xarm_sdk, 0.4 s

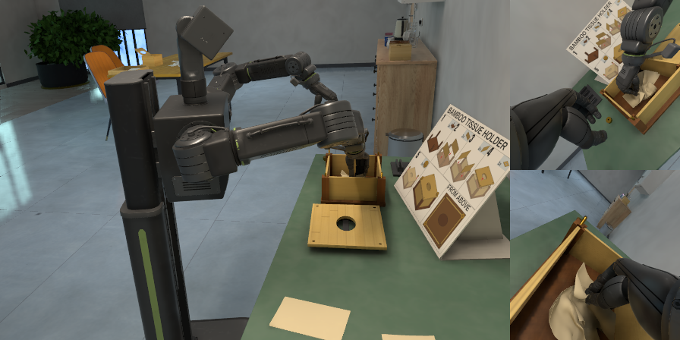R 509 168 42, 0 0 -100, 43 90 0, 0, tips 11 32 105, 19 40 105, 2 40 106, -11 38 102, -23 40 92. L 448 309 205, 0 -1 -100, -92 39 0, 20, tips 12 -23 104, 18 -55 106, 3 -56 106, -11 -56 102, -23 -58 92. Base. Camera 191 -1106 592, 0 93 -37, 100 -3 -6
right.set_servo_cartesian([508.7, 168.4, 41.6, -180.0, -0.3, 154.6])
right.set_gripper_position(0)
right.move_thumb(11.5, 32.5, 105.4)
right.move_index(18.8, 40.5, 105.0)
right.move_middle(1.7, 40.1, 106.0)
right.move_ring(-10.8, 38.0, 102.4)
right.move_little(-23.3, 40.0, 92.1)
left.set_servo_cartesian([448.4, 309.4, 205.1, -179.8, -0.5, -112.8])
left.set_gripper_position(212)
left.move_thumb(12.2, -22.8, 104.3)
left.move_index(17.8, -55.4, 105.6)
left.move_middle(3.1, -55.6, 105.6)
left.move_ring(-10.7, -55.9, 101.9)
left.move_little(-23.3, -57.8, 92.1)
base.move(0.0, 0.0, 0.0)

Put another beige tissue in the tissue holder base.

right.set_servo_cartesian([508.6, 168.1, 32.3, -180.0, -0.2, 154.6])
right.set_gripper_position(260)
right.move_thumb(13.2, 19.5, 104.7)
right.move_index(17.9, 59.6, 105.3)
right.move_middle(3.6, 57.1, 105.1)
right.move_ring(-10.7, 56.9, 102.2)
right.move_little(-23.6, 58.0, 92.2)
left.set_servo_cartesian([448.3, 309.6, 205.0, -179.9, -0.4, -112.8])
left.move_thumb(12.4, -23.2, 105.1)
left.move_index(17.8, -55.2, 105.5)
left.move_middle(3.1, -55.6, 105.9)
left.move_little(-23.2, -58.0, 92.1)
